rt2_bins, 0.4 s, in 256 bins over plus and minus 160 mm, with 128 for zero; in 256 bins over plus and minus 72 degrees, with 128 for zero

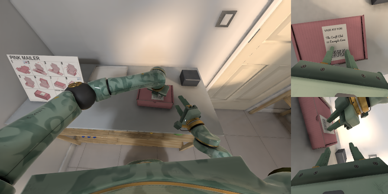R 402 -204 923, 97 15 -20, 21 -4 98, 60. L 505 -115 874, 29 -19 -94, -54 -84 0, 36. Base. Camera 141 -6 1356, 58 -4 -81, -8 -100 0

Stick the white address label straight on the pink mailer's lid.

0 128 128 128 128 128 128 116 125 129 122 128 128 128 164 128 128 128
